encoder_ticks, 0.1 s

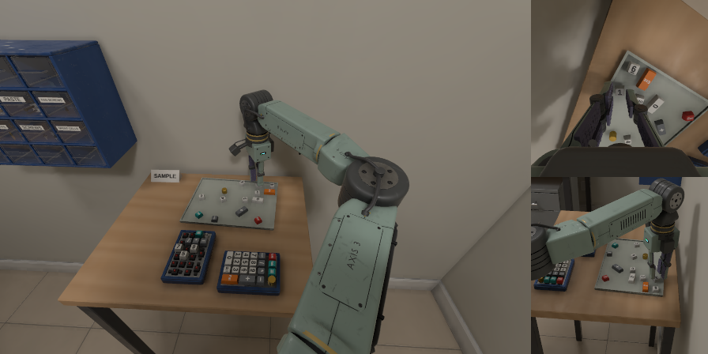R joints 43 99 -87 76 -82 95 -73, 826 -41 41, 0 0 -100, -95 -30 0, 21. Torso joints 569. Base. Camera 241 -8 511, 78 -7 -62, -10 -100 0
2532,3179,1060,2914,1121,3133,1216,21,569,0,0,2048

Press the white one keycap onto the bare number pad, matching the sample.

2537,3171,1055,2929,1112,3120,1218,21,569,0,0,2048
